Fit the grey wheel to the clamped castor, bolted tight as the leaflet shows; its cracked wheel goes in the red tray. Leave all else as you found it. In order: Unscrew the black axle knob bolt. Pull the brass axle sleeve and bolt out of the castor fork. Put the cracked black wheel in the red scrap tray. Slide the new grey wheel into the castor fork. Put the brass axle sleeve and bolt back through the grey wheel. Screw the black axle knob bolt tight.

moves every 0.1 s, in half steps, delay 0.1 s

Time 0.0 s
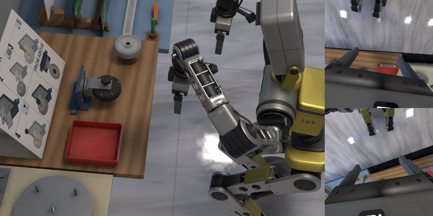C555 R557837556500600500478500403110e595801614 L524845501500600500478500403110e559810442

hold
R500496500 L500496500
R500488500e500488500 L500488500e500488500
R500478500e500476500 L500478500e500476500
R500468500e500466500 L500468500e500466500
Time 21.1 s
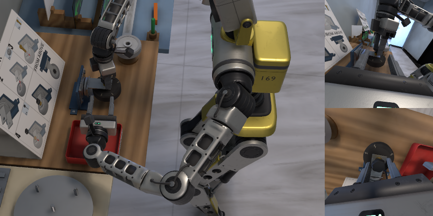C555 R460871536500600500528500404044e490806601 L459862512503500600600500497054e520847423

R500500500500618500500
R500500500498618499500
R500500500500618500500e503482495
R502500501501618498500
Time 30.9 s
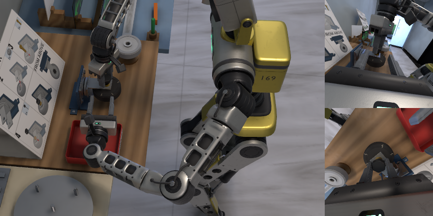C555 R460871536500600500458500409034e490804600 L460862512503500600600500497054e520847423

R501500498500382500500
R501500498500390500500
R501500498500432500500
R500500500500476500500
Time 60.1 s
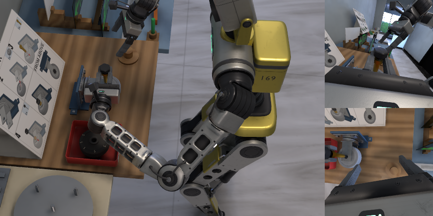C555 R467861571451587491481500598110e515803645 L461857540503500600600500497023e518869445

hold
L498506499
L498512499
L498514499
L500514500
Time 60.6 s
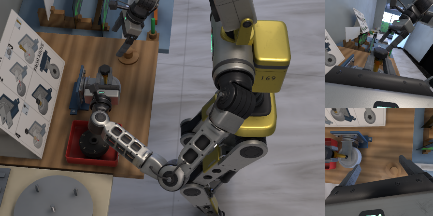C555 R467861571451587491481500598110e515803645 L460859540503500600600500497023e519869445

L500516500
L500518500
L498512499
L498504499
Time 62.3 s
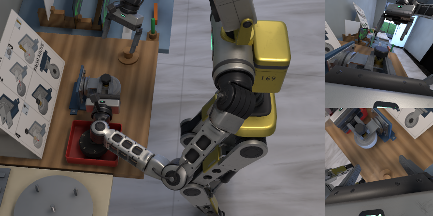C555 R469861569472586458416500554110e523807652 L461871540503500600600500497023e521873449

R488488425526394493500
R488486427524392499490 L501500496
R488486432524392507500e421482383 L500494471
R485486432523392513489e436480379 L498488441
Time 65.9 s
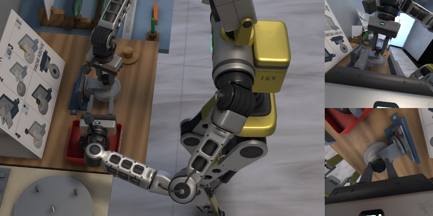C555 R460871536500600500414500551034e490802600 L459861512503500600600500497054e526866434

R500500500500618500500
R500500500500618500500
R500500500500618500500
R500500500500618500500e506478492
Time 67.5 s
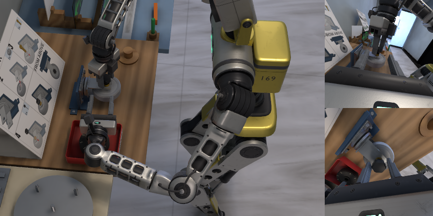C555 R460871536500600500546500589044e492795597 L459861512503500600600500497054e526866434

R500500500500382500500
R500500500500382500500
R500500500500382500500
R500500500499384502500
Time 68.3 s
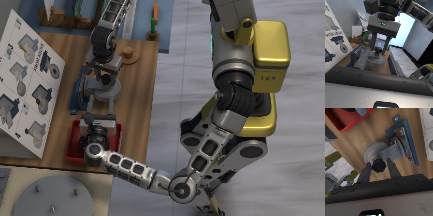C555 R460871536500600500403500525044e490803600 L459861512503500600600500497054e526866434

R499500502500382500500
R500500500498382499500
R500502500500382500500e498506499
R500500500500382500500
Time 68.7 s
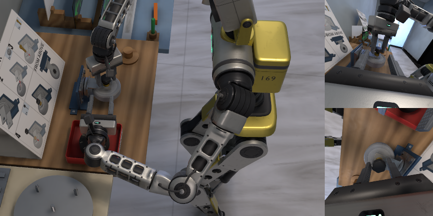C555 R460871536500600500421500439044e490806601 L459861512503500600600500497054e526866434

R500500500500382500500
R500500500500382500500
R500500500500382500500
R500500500500384500500
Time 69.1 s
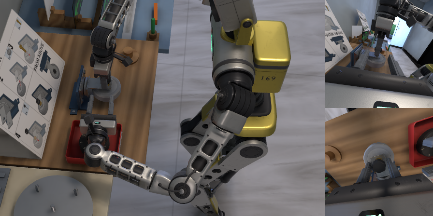C555 R460871536500600500498500400044e489808601 L459861512503500600600500497054e526866434

R500500500500400500460
R500500500500482500460
R500500500500570500461e501488498
R500500500500610500500
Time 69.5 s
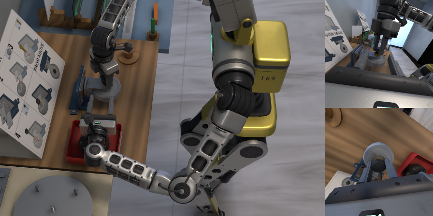C555 R460871536500600500553500415034e489810601 L459861512503500600600500497054e526866434

R500500500500618500500
R500500500500618500500
R500500500500618500500
R500500500500618500500
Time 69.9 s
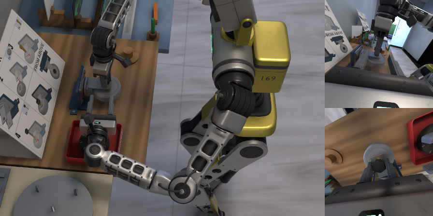C555 R460871536500600500470500405034e490807601 L459861512503500600600500497054e526866434

R500500500500618500500e502484497
R500500500501618498500
R500500500501618498500
R500500500500618500500
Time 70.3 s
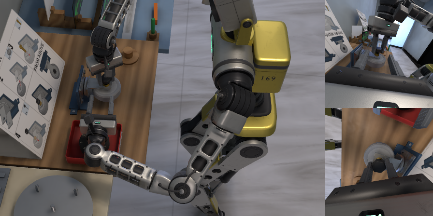C555 R460871536500600500406500465034e490804600 L459861512503500600600500497054e526866434

R500500500500618500500
R500500500501618498500
R500500500498618499500e502486497
R500500500498618499500
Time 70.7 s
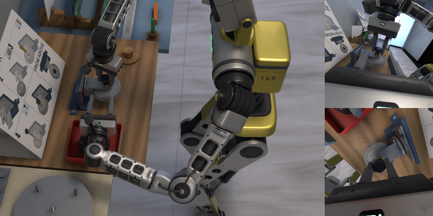C555 R460871536500600500414500551034e490802600 L459861512503500600600500497054e526866434

R500500500499618497500
R500500500498618499500
R500500500498618499500e504480493
R500500500498618499500
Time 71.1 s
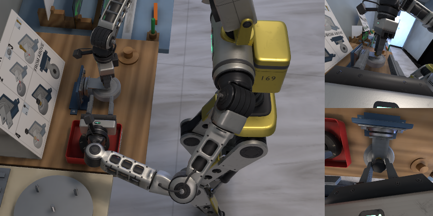C555 R460871536500600500487500599034e491799599 L459861512503500600600500497054e526866434

R500500500500618500500
R500500500500618500500
R500500500498618499500
R500500500500618500500
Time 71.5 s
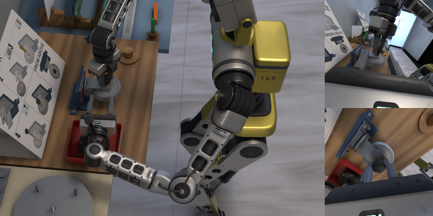C555 R460871536500600500569500572034e492795597 L459861512503500600600500497054e526866434

R500500500500610500500
R500500500500568500500
R500500500500524500500
hold
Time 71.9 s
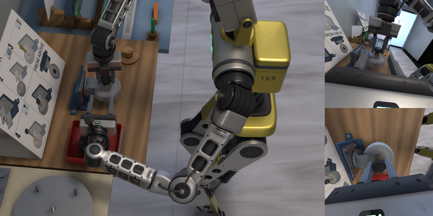C555 R460871536500600500600500507034e493791595 L459861512503500600600500497054e526866434

hold
R500500500500450500510
R500500500500400500500e496514507
R500500500500382500500
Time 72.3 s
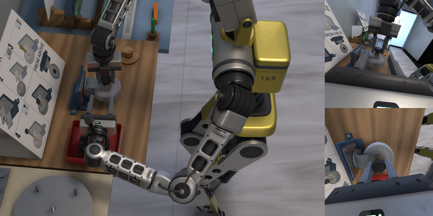C555 R460871536500600500598500520040e493792595 L459861512503500600600500497054e526866434

R500500500500382500500
R500500500499382502500
R500502500500382500500
R500500500500382500500
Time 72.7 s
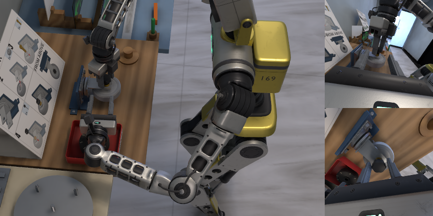C555 R460871536500600500546500589044e492796598 L459861512503500600600500497054e526866434

R500500500500382500500
R500500500500382500500e498510506
R500500500500384500500
R498500499500384500500
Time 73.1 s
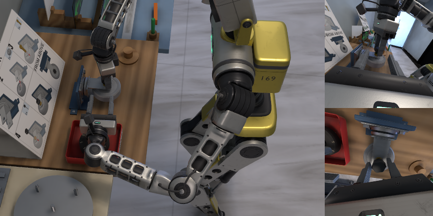C555 R460871536500600500458500591044e491800599 L459861512503500600600500497054e526866434

R500502500500382500500
R500500500498382499500
R500500500498382499500
R500500500499382502500
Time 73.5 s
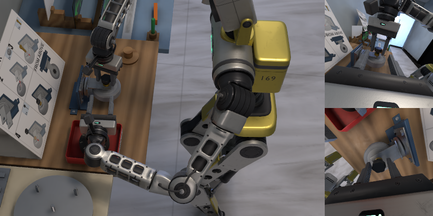C555 R460871536500600500403500525044e490804600 L459861512503500600600500497054e526866434

R501500498499382502500e499506502
R500500500500382500500
R500500500500382500500
R500500500500382500500
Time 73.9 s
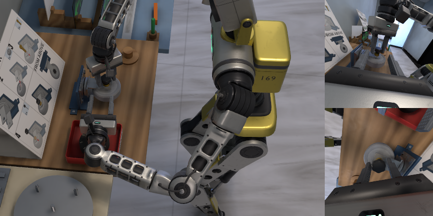C555 R460871536500600500421500439044e490806601 L459861512503500600600500497054e526866434

R500500500500382500500
R500500500500384500500
R500500500500384500500e500502500
R500502500500382500500
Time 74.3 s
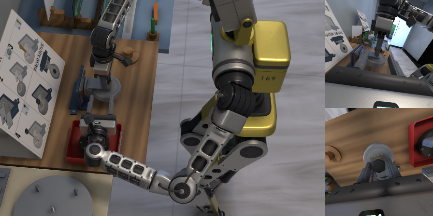C555 R460871536500600500498500400044e489809601 L459861512503500600600500497054e526866434

R500500500499398502460
R500500500500482500460
R500500500500570500490
R500500500500610500490
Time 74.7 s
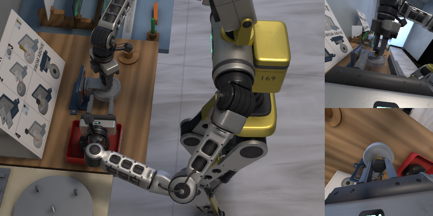C555 R460871536500600500553500415034e489809601 L459861512503500600600500497054e526866434

R500500500500618500490
R500500500500618500500e501486496
R500500500500618500500
R500500500500618500500
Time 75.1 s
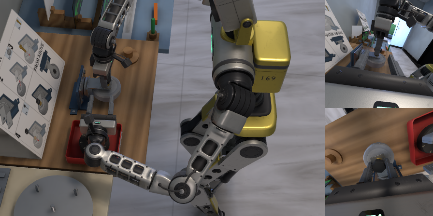C555 R460871536500600500470500405034e489807601 L459861512503500600600500497054e526866434

R500500500501618498500
R500500500500618500500
R500500500500618500500e502484497
R500500500501618498500
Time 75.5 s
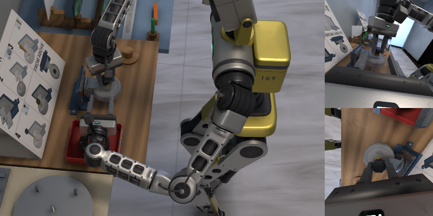C555 R460871536500600500407500464034e490805601 L459861512503500600600500497054e526866434

R500500500500618500500
R500500500498618499500
R500500500498618499500
R500500500498618499500e503482492
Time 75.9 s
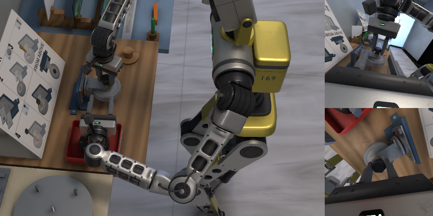C555 R460871536500600500414500551034e490802600 L459861512503500600600500497054e526866434

R500500500498618499500
R500500500498618499500
R500500500498618499500
R500500500498618499500
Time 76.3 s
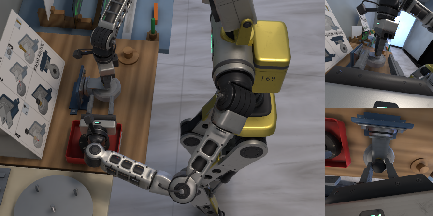C555 R460871536500600500487500599034e491799599 L459861512503500600600500497054e526866434

R500500500498618499500
R500500500498618499500
R500500500500618500500
R500500500500618500500e508474488
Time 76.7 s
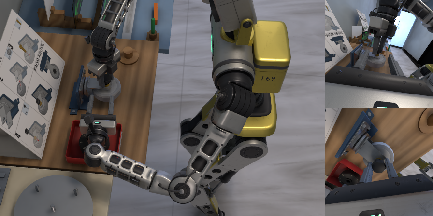C555 R460871536500600500569500572034e492796597 L459861512503500600600500497054e526866434

R500500500500602500510
R500500500500518500500
R500500500500430500500
R500500500500390500500
